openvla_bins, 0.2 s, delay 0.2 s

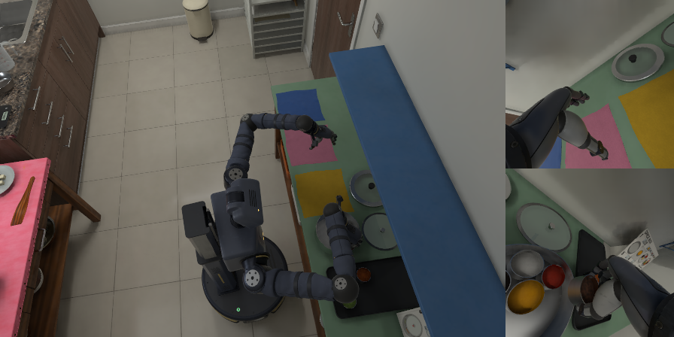R 417 323 1486, -2 70 71, 95 24 -21, 38, tips 15 10 124, 15 81 125, 6 45 63, -10 42 56, -22 42 51. L 346 -116 1696, 6 50 86, -97 23 -7, 96, tips 15 12 123, 21 -106 124, 4 -106 125, -13 -107 122, -28 -104 102. Base. Camera 2378, -6 -50 -86

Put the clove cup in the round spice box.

121 128 136 128 128 128 59 128 128 128 128 128 128 128 128 128 128 128 128 128 128 128 128 128 128 128 128 128 255 128 128 128 128 128 128 128 128 128 128 128 128 128 128 128 128 128 128
